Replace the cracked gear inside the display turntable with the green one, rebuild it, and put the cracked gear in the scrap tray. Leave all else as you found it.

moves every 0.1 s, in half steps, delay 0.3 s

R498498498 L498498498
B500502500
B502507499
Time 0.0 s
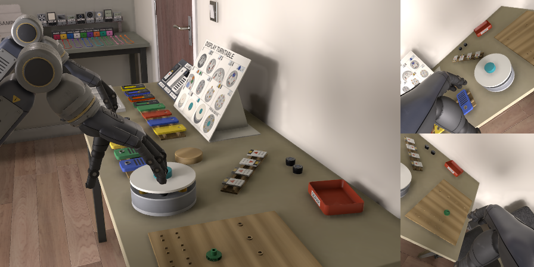C521 R465589437500600500597500526096t515488623i521606624m504606625r487607622l472604602e387592416 L430590528500600500403500474096t515512623i521394624m504394625r487393622l472396602e351593514

R498500498 B504515498
B506523497
B507530496
B509536495
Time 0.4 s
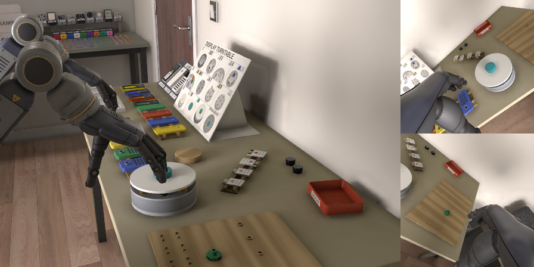C521 R465589439500600500597500526096t515488623i521606624m504606625r487607622l472604602e388592419 L430590530500600500403500474096t515512623i521394624m504394625r487393622l472396602e351593518

B511541494
B512546493
L500498496 B513551493
B514555492
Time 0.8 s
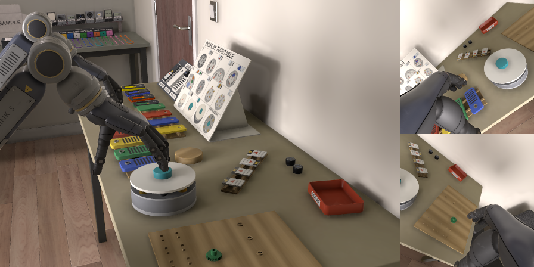C521 R465589454500600500597500524096t515488623i521606624m504606625r487607622l472604602e388592434 L432590545500600500403500476096t515512623i521394624m504394625r487393622l472396602e352593534

B514557492
B515559492
B515560492
B515560491
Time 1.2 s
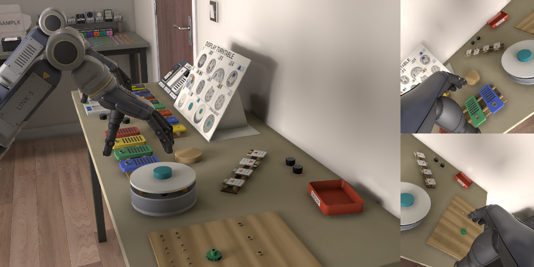C521 R467589477500600500598500522096t515488623i521606624m504606625r487607622l472604602e388592458 L435591568500600500402500478096t515512623i521394624m504394625r487393622l472396602e356593558

B515559491
B514557492
B513554493
B513550493
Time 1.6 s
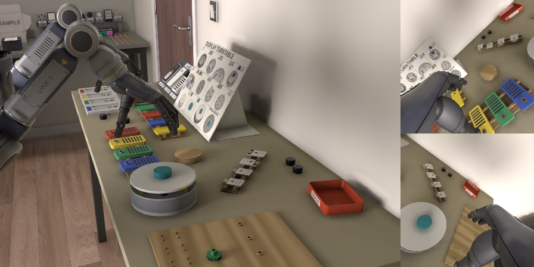C521 R468589501500600500598500519096t515488623i521606624m504606625r487607622l472604602e390592485 L440590594500600500402500481096t515512623i521394624m504394625r487393622l472396602e360593586

B512545493
B510540494
B509535495
B507529496
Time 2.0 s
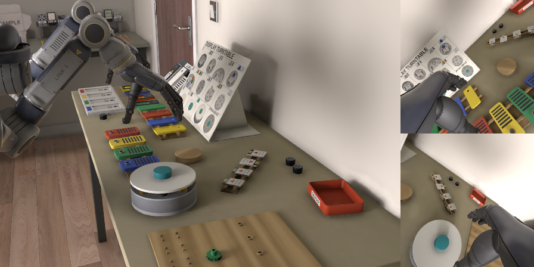C521 R471589522500600500599500517096t515488623i521606624m504606625r487607622l472604602e392592508 L444591615500600500402500483096t515512623i521394624m504394625r487393622l472396602e364593609

B505521497
B503514498
B502507499
R500498494
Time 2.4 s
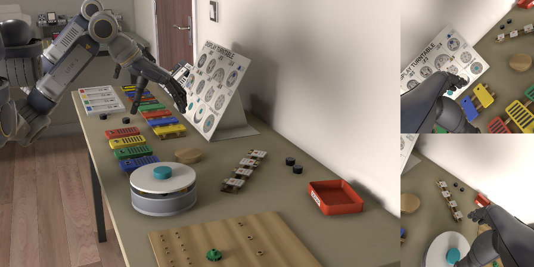C521 R472589534500600499599500516096t515488623i521606624m504606625r487607622l472604602e393592521 L447591628500600499401500484096t515512623i521394624m504394625r487393622l472396602e366593622

hold
hold
hold
hold
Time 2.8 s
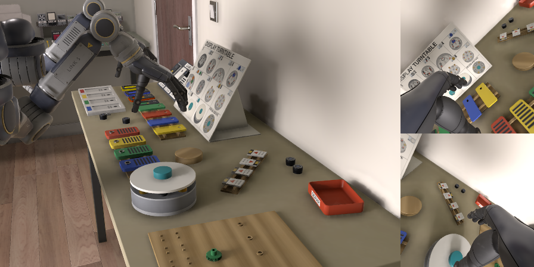C521 R472589535500600500599500516096t515488623i521606624m504606625r487607622l472604602e393592522 L447590629500600500401500484096t515512623i521394624m504394625r487393622l472396602e367593624

hold
hold
hold
hold
